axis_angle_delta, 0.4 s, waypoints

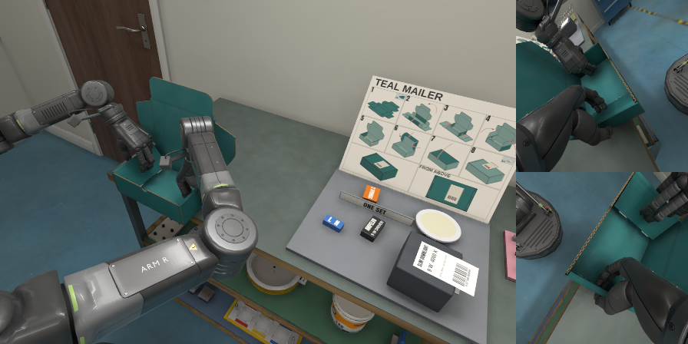R 535 -122 822, -4 -47 -88, 6 88 -47, 13, tips 15 34 122, 23 61 124, 6 63 124, -10 42 56, -22 41 51. L 537 109 856, 0 6 -100, -5 100 6, 36, tips 15 -22 124, 24 -72 125, 6 -74 126, -10 -40 66, -21 -39 59. Base. Camera 82 -540 1441, 67 36 -65, 49 -87 3

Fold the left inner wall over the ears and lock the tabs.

right position: 0.0 -0.2 -0.8; rotation: -0.99 0.14 -0.07 2.1; gripper: 0.0; thumb: 0.1 1.2 -0.3; index: -0.1 -0.6 -0.2; middle: -0.1 -0.6 -0.2; ring: 0.0 0.0 0.0; little: 0.0 0.0 0.0
left position: 0.1 -0.1 -0.7; rotation: 1.00 0.05 -0.01 11.8; gripper: 3.4; thumb: 0.0 0.0 0.0; index: 0.0 0.1 0.0; middle: 0.1 0.3 0.1; ring: 0.0 0.0 0.0; little: 0.0 0.0 0.0
base: 0.0 0.0 0.0
